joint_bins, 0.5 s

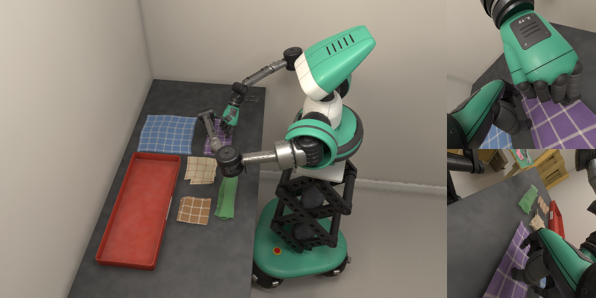R joints 70 52 -81 111 90 -49 -57, 441 -60 889, 30 5 -95, -21 98 -1, 30, tips 15 16 124, 15 78 126, 6 44 74, -10 40 66, -22 39 59. L joints 81 25 -89 82 90 -49 -26, 523 -42 891, 6 3 -100, -21 98 2, 30, tips 15 -16 124, 15 -78 125, 7 -44 74, -10 -40 66, -21 -39 59. Torso joints 278. Base. Camera 15 1218 2229, 22 -64 -74, -94 -33 0

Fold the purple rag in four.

120 125 125 121 124 135 122 81 128 128 128 128 128 128 128 128 128 128 128 128 128 128 128 120 125 127 122 124 134 124 80 128 128 128 128 128 128 128 128 128 128 128 128 128 128 128 128 128 128 128
